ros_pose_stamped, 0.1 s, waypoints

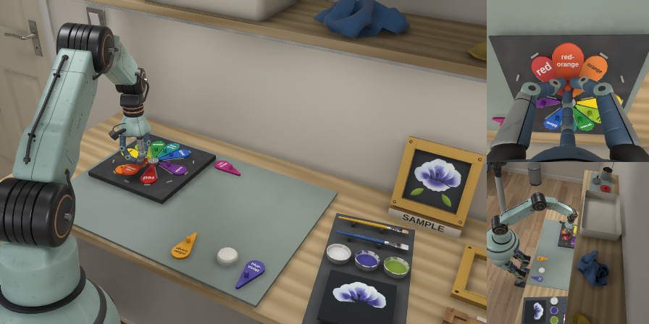R 510 236 80, -8 -4 -100, 50 86 -7, 8, tips 0 -12 146, 10 6 146, -11 6 146. Base. Camera -472 -698 912, 73 42 -54, 50 -86 1
pose: {position: {x: 0.5104, y: 0.2357, z: 0.0802}, orientation: {x: -0.260, y: -0.965, z: 0.030, w: 0.031}}
gripper: {position: 0.0082}
thumb: {thumb_x: 0.0000, thumb_y: -0.0121, thumb_z: 0.1465}
index: {index_x: 0.0102, index_y: 0.0059, index_z: 0.1465}
middle: {middle_x: -0.0110, middle_y: 0.0056, middle_z: 0.1459}
base: {forward: 0.0000, left: 0.0000, turn_left: 0.000}

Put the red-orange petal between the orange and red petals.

pose: {position: {x: 0.5103, y: 0.2352, z: 0.0781}, orientation: {x: -0.264, y: -0.964, z: 0.025, w: 0.027}}
gripper: {position: 0.0000}
thumb: {thumb_x: 0.0000, thumb_y: -0.0069, thumb_z: 0.1440}
index: {index_x: 0.0045, index_y: 0.0026, index_z: 0.1437}
middle: {middle_x: -0.0071, middle_y: 0.0036, middle_z: 0.1440}
base: {forward: 0.0003, left: -0.0003, turn_left: 0.000}
